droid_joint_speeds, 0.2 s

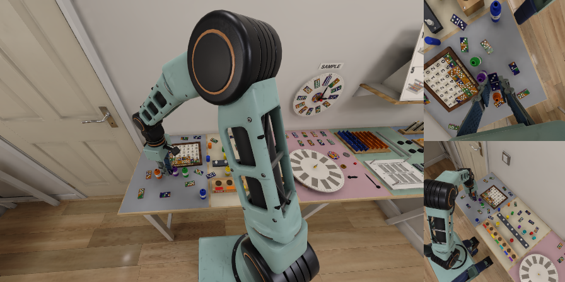R joints -25 27 21 107 -12 48 -25, 374 314 955, 0 1 -100, -97 23 0, 23. Torso joints 361. Base. Head -3 45. Camera 0 130 1500, 71 -4 -71, -5 -100 0

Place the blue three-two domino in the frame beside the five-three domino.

[0.20, 0.27, 0.01, -0.57, -0.10, 0.33, -0.58, 0.85, 0.000, 0.000, 0.000, 0.00, 0.00, 0.00]
